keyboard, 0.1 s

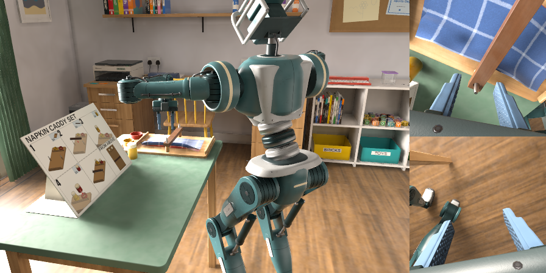R 246 459 1684, 0 100 0, 40 0 92, 70. L -183 491 1447, 0 98 -21, 100 1 2, 47. Base. Camera 611, 0 35 94, 100 1 0

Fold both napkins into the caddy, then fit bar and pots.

L> a8 r1 s5 i1 q6 z8
